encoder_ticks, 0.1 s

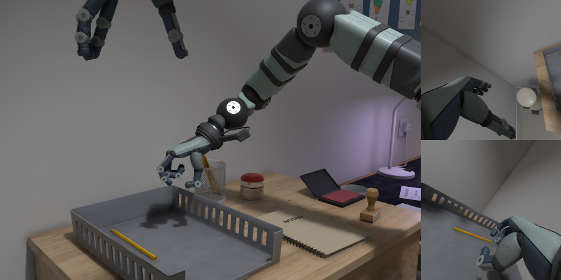R joints 129 23 -32 86 -61 -5 -25, 568 -336 106, 13 33 -94, 91 34 25, 16, tips 14 20 90, 14 59 91, 5 37 62, -8 34 55. L joints 155 -11 38 64 46 -48 -9, 561 -2 377, 0 0 -100, -100 0 0, 81, tips 13 10 103, 18 -89 104, 3 -89 105, -11 -90 102. Torso joints 712. Camera 445 464 372, 7 -98 -20, -100 -7 0
3512,2306,1679,3021,1348,1988,1760,16,14,20,90,14,59,91,5,37,62,-8,34,55,3808,1926,2483,2775,2567,1507,1950,81,13,10,103,18,-89,104,3,-89,105,-11,-90,102,712

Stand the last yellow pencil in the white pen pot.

3470,2231,1702,3015,1387,2018,1713,15,14,19,90,14,59,91,5,36,62,-8,34,55,3808,1926,2483,2775,2567,1507,1950,81,13,10,103,18,-89,104,3,-89,105,-11,-90,102,712
